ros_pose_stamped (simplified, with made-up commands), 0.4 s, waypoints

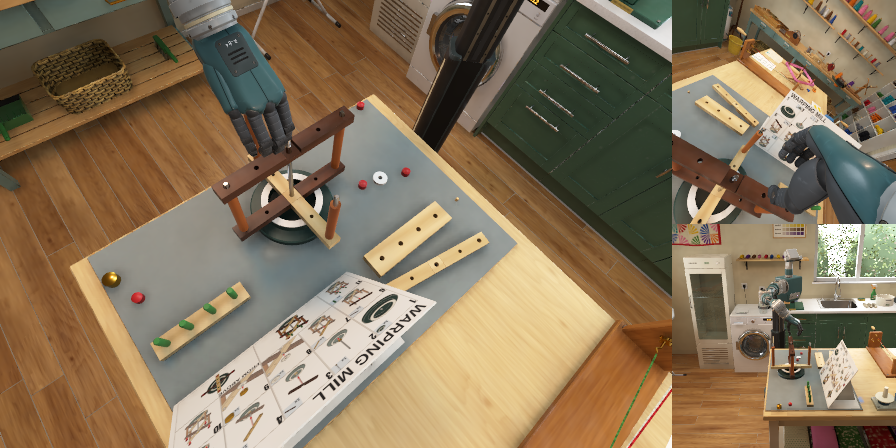R 590 -510 343, -3 2 -100, 70 72 -1, 41, tips 15 19 125, 21 74 126, 4 75 125, -12 75 122, -28 77 110. Base. Camera 909 -408 726, -42 3 -91, -10 99 9
pose: {position: {x: 0.5902, y: -0.5096, z: 0.3426}, orientation: {x: -0.377, y: -0.926, z: -0.003, w: 0.017}}
gripper: {position: 0.0406}
thumb: {thumb_x: 0.0152, thumb_y: 0.0190, thumb_z: 0.1246}
index: {index_x: 0.0212, index_y: 0.0744, index_z: 0.1255}
middle: {middle_x: 0.0039, middle_y: 0.0749, middle_z: 0.1250}
ring: {ring_x: -0.0124, ring_y: 0.0751, ring_z: 0.1216}
little: {little_x: -0.0279, little_y: 0.0768, little_z: 0.1096}
base: {forward: 0.0000, left: 0.0000, turn_left: 0.000}

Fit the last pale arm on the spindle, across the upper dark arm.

pose: {position: {x: 0.6135, y: -0.4421, z: 0.3582}, orientation: {x: -0.398, y: -0.917, z: -0.002, w: 0.014}}
thumb: {thumb_x: 0.0154, thumb_y: 0.0191, thumb_z: 0.1246}
index: {index_x: 0.0212, index_y: 0.0748, index_z: 0.1255}
middle: {middle_x: 0.0039, middle_y: 0.0750, middle_z: 0.1250}
ring: {ring_x: -0.0124, ring_y: 0.0755, ring_z: 0.1216}
little: {little_x: -0.0279, little_y: 0.0766, little_z: 0.1096}
base: {forward: 0.0000, left: 0.0001, turn_left: 0.000}
